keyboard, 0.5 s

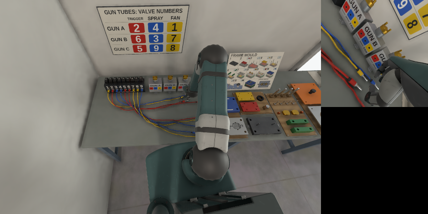R 209 877 628, 24 97 3, -21 2 98, 12, tips 17 28 106, 17 66 108, 6 43 74. Base. Head -10 59. Camera 948, 0 86 51, 100 0 0

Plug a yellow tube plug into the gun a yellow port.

> a14 f19 w29 i1 q5 l3
